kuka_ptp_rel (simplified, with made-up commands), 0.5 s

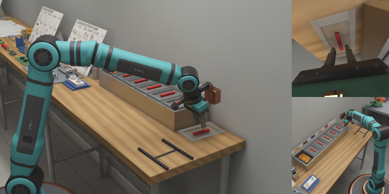R joints -27 10 97 11 56 -33, 716 375 52, 19 28 -94, -82 57 0, 30. Camera 1153 -1058 782, -40 83 -38, 90 43 -1

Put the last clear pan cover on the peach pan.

PTP_REL {A1 -0.01, A2 0.26, A3 0.49, A4 0.09, A5 -0.72, A6 -0.15}
